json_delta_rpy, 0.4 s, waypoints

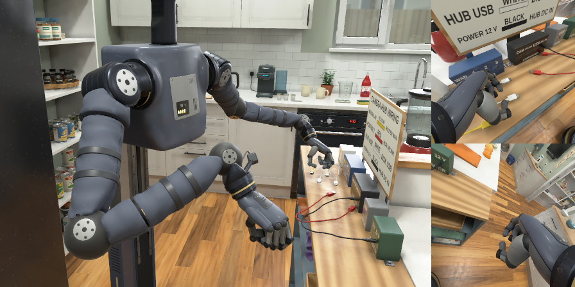R 451 -163 138, 0 0 -100, 100 0 0, 4, tips 18 33 106, 18 61 108, 6 43 74, -10 40 66, -22 39 59. L 358 620 43, 7 -46 -89, -99 -15 0, 11, tips 18 -28 106, 18 -65 107, 6 -44 74, -10 -40 66, -22 -39 60. Base. Camera 706 -844 607, -48 83 -30, 86 50 1

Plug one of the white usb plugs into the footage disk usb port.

{"right": {"position": {"x": -0.7, "y": -0.7, "z": 0.1}, "thumb": {"thumb_x": 0.5, "thumb_y": -0.2, "thumb_z": 0.0}, "index": {"index_x": -0.5, "index_y": 0.5, "index_z": 0.6}, "middle": {"middle_x": 0.0, "middle_y": 0.0, "middle_z": -0.1}, "ring": {"ring_x": 0.0, "ring_y": 0.0, "ring_z": 0.1}, "little": {"little_x": 0.2, "little_y": -0.2, "little_z": -0.5}}, "left": {"position": {"x": 6.3, "y": 5.7, "z": -13.3}, "rotation": {"roll": 0.5, "pitch": 0.2, "yaw": 0.0}, "grip": 0.11, "thumb": {"thumb_x": 0.0, "thumb_y": -0.1, "thumb_z": -0.6}, "index": {"index_x": 0.0, "index_y": -0.1, "index_z": 0.1}, "middle": {"middle_x": 0.0, "middle_y": 0.0, "middle_z": 0.1}, "ring": {"ring_x": 0.6, "ring_y": 0.3, "ring_z": 0.1}, "little": {"little_x": 0.2, "little_y": 0.0, "little_z": 0.1}}}
